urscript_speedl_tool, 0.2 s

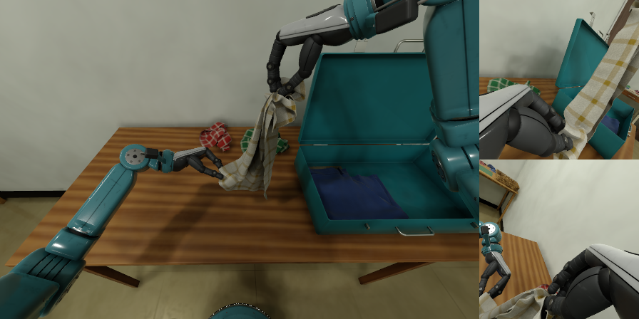R 78 139 333, -23 97 10, -71 -24 66, 0, tips 15 37 123, 21 54 124, 4 51 125. L -55 380 316, 81 41 -42, -46 0 -89, 0, tips 14 -39 125, 21 -52 126, 4 -51 125. Base. Head 0 46. Camera 582, 0 72 70, 100 0 0

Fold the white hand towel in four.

speedl(in_tool([-0.006, -0.033, 0.028, 0.06, 0.16, 0.12]), a=5) # right
rq_move(255) # right
set_thumb([0.000, 0.000, 0.000]) # right
set_index([0.000, 0.000, 0.000]) # right
set_middle([0.000, 0.000, 0.000]) # right
speedl(in_tool([0.083, 0.025, -0.112, 0.11, -0.47, -0.09]), a=5) # left
rq_move(255) # left
set_thumb([0.000, 0.000, 0.000]) # left
set_index([0.000, 0.000, 0.000]) # left
set_middle([0.000, 0.000, 0.000]) # left
set_base([0.000, 0.000, 0.00])
set_head([0.00, 0.00])
